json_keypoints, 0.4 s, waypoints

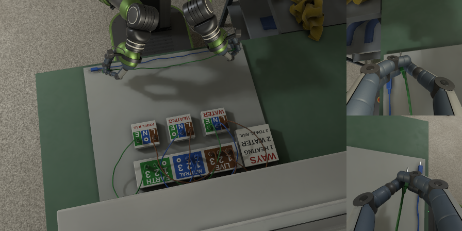R 441 -216 85, -2 -70 -71, -97 -17 19, 0, tips 0 -7 143, 12 -2 142, -12 12 147. L 442 246 85, -3 71 -71, 97 -15 -19, 0, tips 0 7 144, 12 2 143, -12 -12 147. Base. Camera 899 -114 992, -27 9 -96, 20 98 4
{"right": {"points": [442.9, -131.1, 170.0, 450.7, -213.8, 82.8, 431.4, -217.3, 86.7], "thumb": [0.0, -7.4, 143.5], "index": [11.5, -2.1, 142.2], "middle": [-11.5, 11.5, 146.5]}, "left": {"points": [444.9, 161.3, 169.7, 451.5, 244.5, 82.8, 432.1, 247.5, 86.6], "thumb": [0.0, 7.4, 144.1], "index": [11.5, 1.5, 142.8], "middle": [-11.5, -11.5, 146.7]}, "base": [0.0, 0.0, 0.000]}

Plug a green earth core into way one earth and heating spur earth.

{"right": {"points": [499.0, -151.7, 241.2, 514.3, -200.7, 132.2, 494.4, -199.5, 130.7], "thumb": [0.0, 3.8, 138.5], "index": [11.5, -6.9, 139.4], "middle": [-11.5, -7.5, 137.5]}, "left": {"points": [500.0, 183.1, 240.4, 515.1, 233.7, 132.1, 494.7, 231.7, 130.3], "thumb": [0.0, -4.8, 138.6], "index": [11.5, 5.8, 140.7], "middle": [-11.5, 7.3, 137.6]}, "base": [-0.5, -0.5, 0.000]}
